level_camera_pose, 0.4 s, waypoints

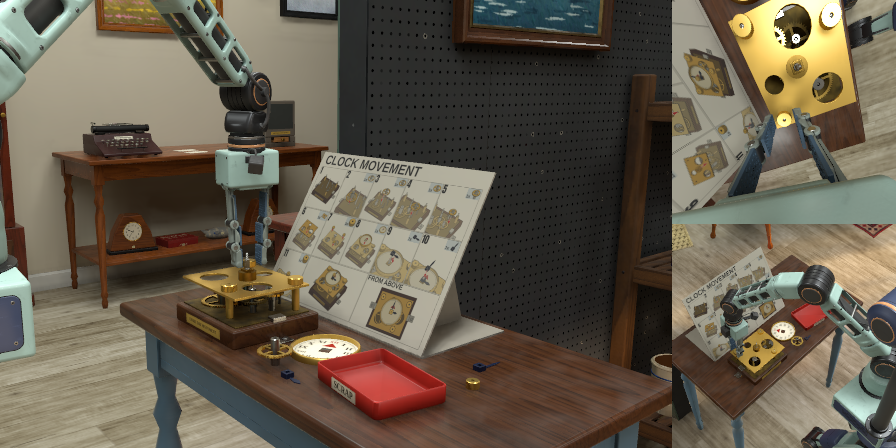R -152 293 1227, 0 100 1, -84 1 -54, 33. Base. Camera 395, 0 19 98, 100 -1 0
R462573557500600501416501446033 B500500500

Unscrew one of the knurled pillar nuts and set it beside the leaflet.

R462573557500600501401500513019
